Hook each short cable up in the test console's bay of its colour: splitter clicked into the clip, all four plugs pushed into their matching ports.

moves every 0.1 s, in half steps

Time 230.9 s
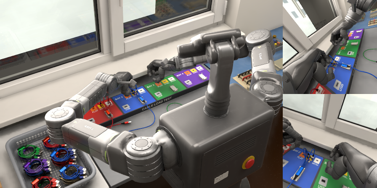C541 R512765581459591491450486585005t518533607i518561608m506543574r490540566l478539559e613693545 L487761557528594520485525404005t517468606i518439608m507457574r490460566l479461559e437709454

R493504495 L460516504492434481500
R494498497 L458514506492432481500
L458514506494432480500
L464512503495440484500
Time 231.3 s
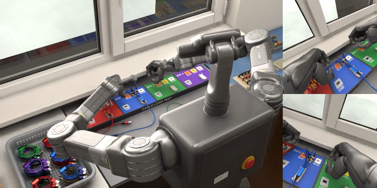C541 R511765581459591491450486585005t518533607i518561608m506543574r490540566l478539559e612692545 L478764559529591529534519408005t517468606i518439608m507457574r490460566l479461559e439721450

L472510503495450486500
L484504501497470492500
hold
hold
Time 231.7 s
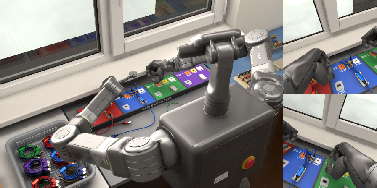C541 R511765581459591491450486585005t518533607i518561608m506543574r490540566l478539559e612692545 L475766559528590533551515415005t517468606i518439608m507457574r490460566l479461559e441726450

L500500498500500500500
hold
R493498495500498500500t500498500i500502500 L500498498
R477492490502492498500
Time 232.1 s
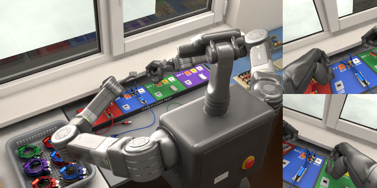C541 R510766580459591490449486585006t518532607i518562608m506543574r490540566l478539559e611692545 L475766559528590532551515415005t517468606i518439608m507457574r490460566l479461559e441726450

R460494484502486498500
R448508481502486498500
R450526481500488498500
R460538484500494500500
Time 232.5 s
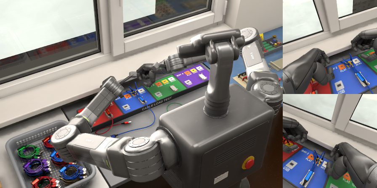C541 R501768577461591487441486580008t518531607i518563608m506543574r490540566l478539559e602692546 L475766559528590532551515415005t517468606i518439608m507457574r490460566l479461559e441726450

R473540486
R479534488
R481522490
R481514490
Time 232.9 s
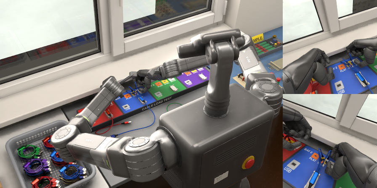C541 R495776575461591487441486579008t518531607i518563608m506543574r490540566l478539559e597699546 L475766559528590532551515415005t517468606i518439608m507457574r490460566l479461559e441726450

R485512489
R491504495
hold
L502498498
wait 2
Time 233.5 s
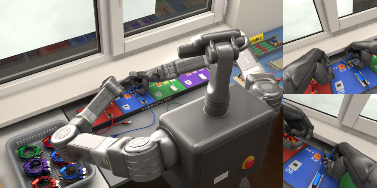C541 R494777574461591487441486580008t518531607i518563608m506543574r490540566l478539559e596701546 L475766559528590532551515415005t517468606i518439608m507457574r490460566l479461559e441726450

R502500496500506500500
R501502494500512500500
R501502494500516500500
R501500494500518500500
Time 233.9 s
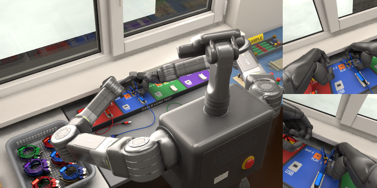C541 R494777574460591490447486584008t518531606i518563608m506543574r490540566l478539559e597705546 L475766559528590532551515415005t517468606i518439608m507457574r490460566l479461559e441726450

R502500496502514500500
hold
hold
hold
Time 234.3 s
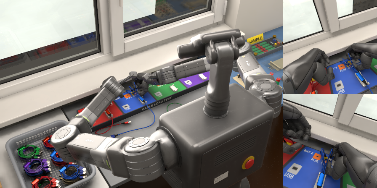C541 R494778574460591493452485587008t518531606i518563608m506543574r490540566l478539559e597707545 L475766559528590532551515415005t517468606i518439608m507457574r490460566l479461559e441726450

hold
Ri499500500
hold
Rt500503500i500497500
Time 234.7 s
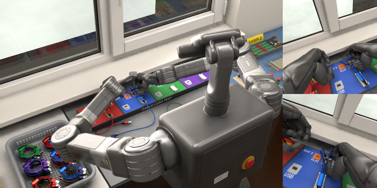C541 R494778574460591493452485587008t518531606i518563608m506543574r490540566l478539559e597707545 L475766559528590532551515415005t517468606i518439608m507457574r490460566l479461559e441726450

Rt500505500i501495500
hold
Ri501495500
Ri500495500
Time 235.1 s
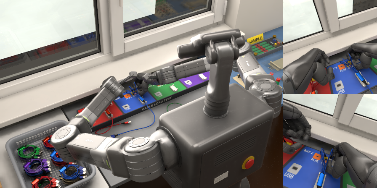C541 R494778574460591493452485586000t518535607i519558608m506543574r490540566l478539559e597707545 L475766559528590532551515415005t517468606i518439608m507457574r490460566l479461559e441726450

Rt500501500i500495500
Rt500498499i500499499
Rt500504498i501496498m500500498r500500498l501500499
Rt501507496i502493496m500500497r500500497l501500497
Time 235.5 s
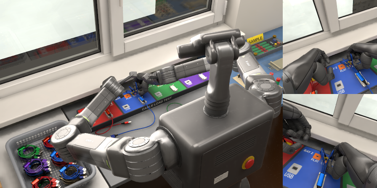C541 R494778574460591493452485586000t518535606i519555607m506543574r490540566l479539559e597707545 L475766559528590532551515415005t517468606i518439608m507457574r490460566l479461559e441726450

Rt501508496m500500497
Ri501494497m500500497r500500497l501500497
R500496500i500494497m500500497r500500497l501500498
R500494500t501507497m500500497l500500498
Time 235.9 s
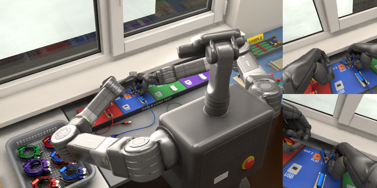C541 R494778574460591493452485586000t518537606i520553607m506543570r490540563l479539556e597707545 L475766559528590532551515415005t517468606i518439608m507457574r490460566l479461559e441726450

R500492498m500500497r500500497l500500498e494488503
Rm500500497l500500498e496490502
R500494498
Ri502493497m500500497r500501497l500501498
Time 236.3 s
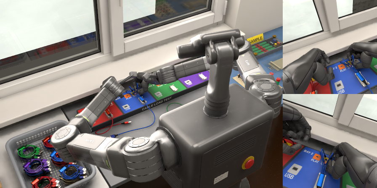C541 R494777574460591493452485586000t518537606i519553607m507543566r490540560l479539554e597705545 L475766559528590532551515415005t517468606i518439608m507457574r490460566l479461559e441726450

hold
hold
Rt501508496i499493496m500501499r500501499l500501499
hold
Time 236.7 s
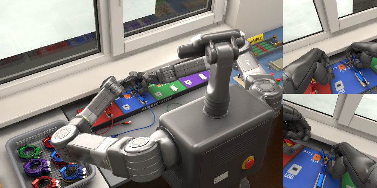C541 R494777574460591493452485586000t518537606i521553607m507544564r490541557l478541552e597705545 L475766559528590532551515415005t517468606i518439608m507457574r490460566l479461559e441726450

hold
Rt501509496m500501499r500501499l500501499
R502496500t501513493i502489493m500500501r500501500l501500500
R511490505498504498500t503522486i504481486l501500501
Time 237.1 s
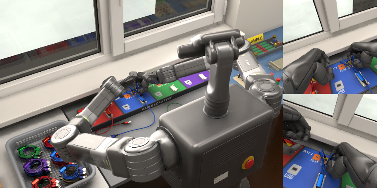C541 R494777574460591493452486587000t518537606i519553608m507545563r490542556l478542551e597705545 L475766559528590532551515415005t517468606i518439608m507457574r490460566l479461559e441726450

R519488512496508496500t505528478i507476478
R528492515495512494500t505528478i506475478
R526500516495512494500t504529477m500501499r499501499l500500499
R515506509t504528477
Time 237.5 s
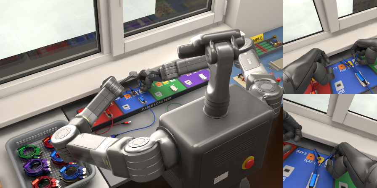C541 R499776577462592493459490590000t518538607i519553608m507545564r490543557l479541551e599703546 L475766559528590532551515415005t517468606i518439608m507457574r490460566l479461559e441726450

R506508501
hold
R500498498
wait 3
R500498496
hold
R500498496
R500498496
hold
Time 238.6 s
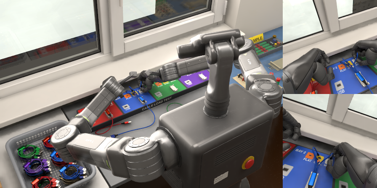C541 R499777577462592493459490590000t518538607i519553608m507545563r490543556l478541551e599704546 L475766559528590532551515415005t517468606i518439608m507457574r490460566l479461559e441726450

hold
R502500498
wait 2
R500498498
R500500498
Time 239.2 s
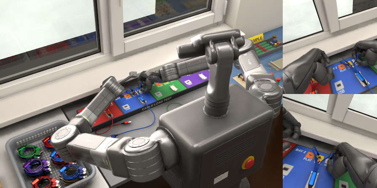C541 R500778577462592493459490590000t518538607i519553608m507545563r490543556l478541551e599704546 L475766559528590532551515415005t517468606i518439608m507457574r490460566l479461559e441726450

hold
hold
Ri507474477
R500500498
hold
R500498498
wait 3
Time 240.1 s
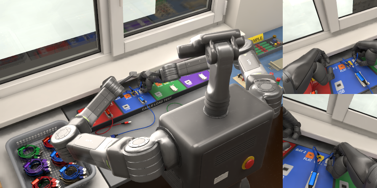C541 R499778577462592493459490590000t518538607i519553608m507545563r490543556l478541551e599704546 L475766559528590532551515415005t517468606i518439608m507457574r490460566l479461559e441726450

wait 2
R502500498
R502504498
R502506496502500498500
R502508496
R502510496
R504512498500500496500
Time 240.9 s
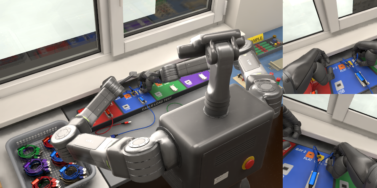C541 R499779577463593494458490590000t518540605i519553607m507545563r490543556l478541551e599705545 L475766559528590532551515415005t517468606i518439608m507457574r490460566l479461559e441726450

R504510498t504525480
R504510498502500498500
R504512498
R504514498
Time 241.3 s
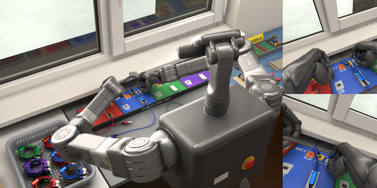C541 R500779577464593494458489590000t518540605i519553607m507545563r490543556l478541551e599705545 L475766559528590532551515415005t517468606i518439608m507457574r490460566l479461559e441726450

R504514498500502496500
hold
R504514498500500498500
Rt504525482
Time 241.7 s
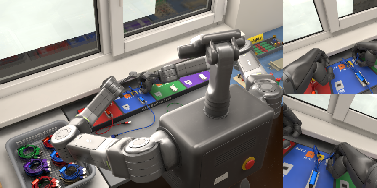C541 R499779577465593495459489590000t518540605i519553607m507545563r490543556l478541551e598705545 L475766559528590532551515415005t517468606i518439608m507457574r490460566l479461559e441726450

hold
R504508498
R502496498
R500490500498500500500
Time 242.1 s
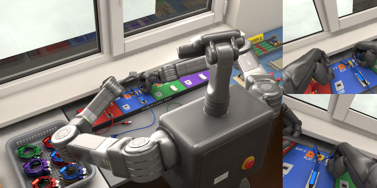C541 R500779577465593494458490590000t518539605i519553607m507545563r490543556l478541551e598705546 L475766559528590532551515415005t517468606i518439608m507457574r490460566l479461559e441726450

R500488502496500504500
R500490502497500506500
R500496500
R500500498500500502500
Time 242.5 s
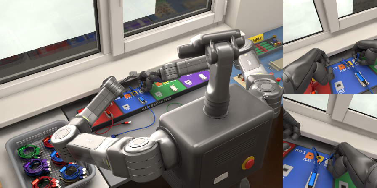C541 R499777577462592492459491591000t517540605i519553607m507545563r490543556l478541551e599704546 L475766559528590532551515415005t517468606i518439608m507457574r490460566l479461559e441726450

R500502498
R500502498
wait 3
Ri507474476
hold
hold
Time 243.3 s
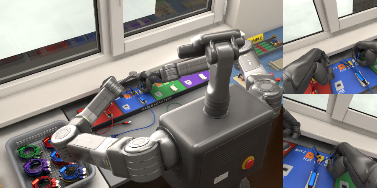C541 R499778577462592493459490591000t517540605i519553607m507545563r490543556l478541551e599705545 L475766559528590532551515415005t517468606i518439608m507457574r490460566l479461559e441726450

R500496498508500497500
R500494498520502496500
R498494498522502496500
hold
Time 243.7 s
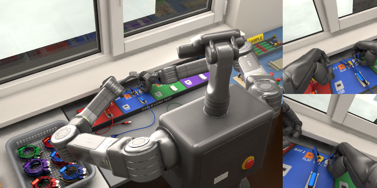C541 R499778578464593502459482590000t517540605i519553607m507545563r490543556l478541551e599707545 L475766559528590532551515415005t517468606i518439608m507457574r490460566l479461559e441726450

hold
R500498498502500500500
hold
hold
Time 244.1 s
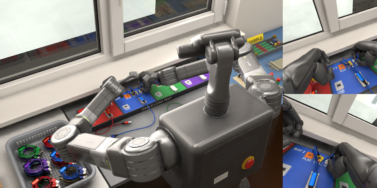C541 R499778578465593504459481589000t517540605i519553607m507545563r490543556l478541551e599708545 L475766559528590532551515415005t517468606i518439608m507457574r490460566l479461559e441726450

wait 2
R500500498
hold
R500500498
R502500498
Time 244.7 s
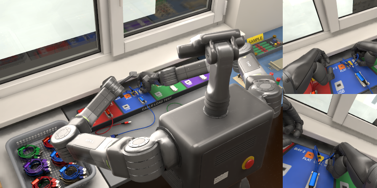C541 R499778578465593504459481589000t517540605i519553607m507545563r490543556l478541551e599708545 L475766559528590532551515415005t517468606i518439608m507457574r490460566l479461559e441726450

hold
hold
R500500498
hold
R500498498
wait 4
Rt505525483i507474475
L500494498
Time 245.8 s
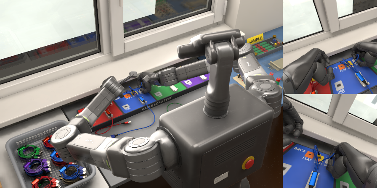C541 R499778578465593504459481589000t517540605i519553607m507545563r490543556l478541551e599708545 L475766559528590532551515415005t517468606i518439608m507457574r490460566l479461559e441726450

R500496498 L498482496495506509500
L494468497490512517500
R500494498495502494500 L484454500483520530500
R500494498493502489500 L470452503479526538500
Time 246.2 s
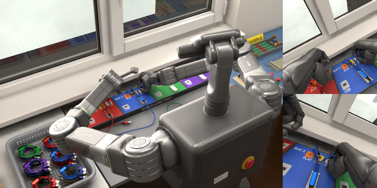C541 R499778577467594502459484590000t517540606i519553607m507545563r490543556l478541551e598707545 L472759559516596522539514409005t517468606i518439608m507457574r490460566l479461559e440719453

R500494498495502490500 L446464507480528544500
R500500498 L423482511480530548500
R500500498 L411494514482530548500
L413496516484528548500
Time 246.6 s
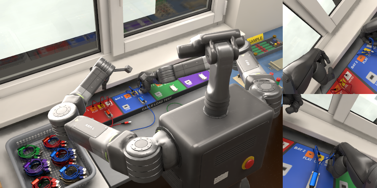C541 R499778577470595501460486590000t517539605i519553607m507545563r490543556l478541551e596705545 L455756561487599508515510402005t517468606i518439608m507457574r490460566l479461559e440708458

R500500500 L429498513488522539500e508470517
R502502500 L447498509491518529500
L470498503496510516500
hold
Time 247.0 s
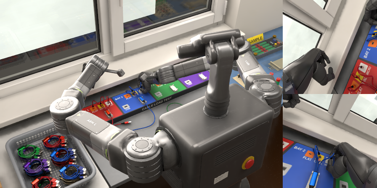C541 R499779577470595501460486590000t517540605i519553607m507545563r490543556l478541551e597706545 L445756563470595505503506400005t517468606i518439608m507457574r490460566l479461559e441704460

hold
L500498498
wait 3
L502498500
hold
hold
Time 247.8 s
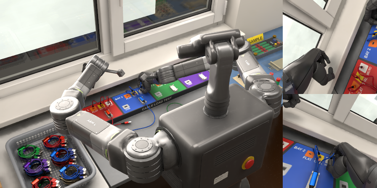C541 R499779577470595501460486590000t517539605i519553607m507545563r490543556l478541551e597706545 L445756563470595505503507400005t517468606i518439608m507457574r490460566l479461559e441704461

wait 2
R500500500
R500502500
R500504498
R502506500
R502508500
R502512500
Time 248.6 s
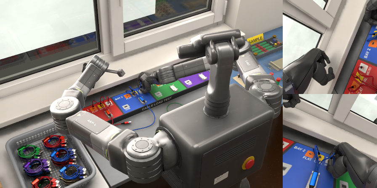C541 R499779577470595501460486590000t517539605i519553607m507545563r490543556l478541551e597706545 L446756563470595505503507400005t517468606i518439608m507457574r490460566l479461559e441704461

R504514498
Rt505525484
L500500500
hold
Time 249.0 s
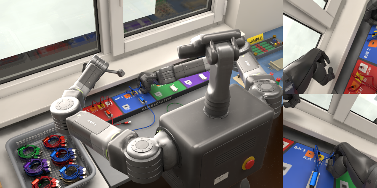C541 R499779577469595501460486590000t517540605i519553607m507545563r490543556l478541551e597706545 L445756563470595505503507400005t517468606i518439608m507457574r490460566l479461559e441704461

hold
hold
R500502500
R500494500
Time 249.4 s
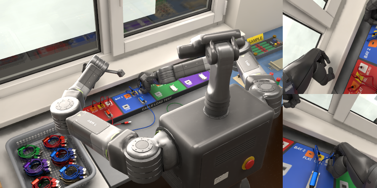C541 R499779577470595501460486590000t517539605i519553607m507545563r490543556l478541551e596706545 L445757563470595505503506400005t517468606i518439608m507457574r490460566l479461559e441704461

R498492500
R498494498
hold
R498496498
R500498498
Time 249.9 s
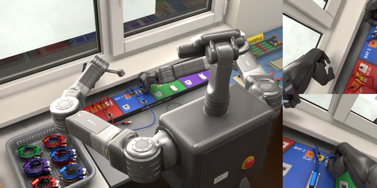C541 R499778577470595501460486590000t517539605i519553607m507545563r490543556l478541551e597706545 L446756564470595505503507400005t517468606i518439608m507457574r490460566l479461559e441704461

R500500498
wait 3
R500504498i507474474
R500508498
R502512498
